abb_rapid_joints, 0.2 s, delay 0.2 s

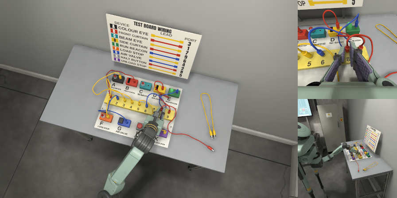R joints -86 60 58 119 122 78 -15, 755 267 936, 80 2 -59, 3 -100 0, 13. Torso joints 602. Base. Camera 437 179 2020, 31 15 -94, 42 -91 -1
MoveAbsJ [-85.8,60.3,58.0,118.6,122.1,78.4,-15.5], vmax, fine, tool0;
g_MoveTo 12.8;
Set_torso [601.5];
Set_base [0.0,0.0,0.0];

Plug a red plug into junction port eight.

MoveAbsJ [-86.3,58.8,59.5,119.0,123.9,77.9,-15.5], vmax, fine, tool0;
g_MoveTo 7.3;
